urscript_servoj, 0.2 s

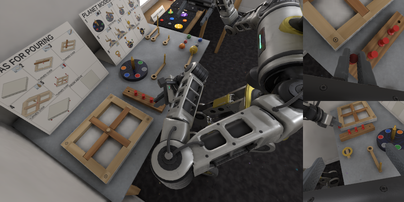R joints 19 46 14 127 -74 88 -25, 362 -191 263, 26 85 -46, 95 -30 -1, 110. L joints 75 46 -92 138 -140 104 112, 386 183 91, 55 23 -80, 40 -92 1, 15. Torso joints 371. Base. Camera 279 489 604, 22 -50 -84, -93 -36 -2
servoj([0.3374, 0.7957, 0.2441, 2.2143, -1.2878, 1.5368, -0.4429]) # right
rq_move(0) # right
servoj([1.3171, 0.8081, -1.6088, 2.4129, -2.4479, 1.8136, 1.9492]) # left
rq_move(221) # left
set_torso([0.371])
set_base([0.000, 0.000, 0.0000])

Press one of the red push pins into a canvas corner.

servoj([0.3386, 0.7961, 0.2439, 2.2132, -1.2872, 1.5373, -0.4427]) # right
servoj([1.3131, 0.8835, -1.6344, 2.3985, -2.4579, 1.8087, 1.9917]) # left
rq_move(255) # left
set_base([0.000, 0.000, -0.0001])
